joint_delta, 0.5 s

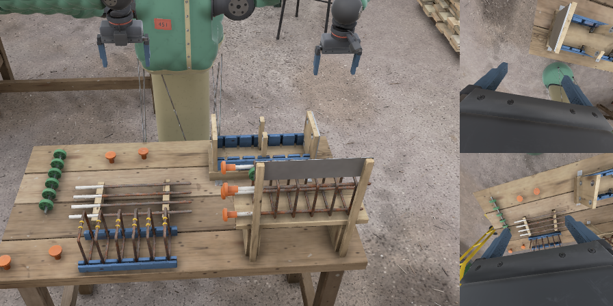R joints 118 43 -91 114 -64 98 -107, 630 -114 408, 0 -1 -100, 0 100 -1, 110. L joints 0 111 10 120 113 -88 31, 561 523 320, 0 -1 -100, 0 -100 1, 110. Torso joints 611. Base. Camera 1839 94 1154, -73 6 -68, 6 100 2

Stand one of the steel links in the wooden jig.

R499506500501499499496500 L494507506502503503504500 B502546536
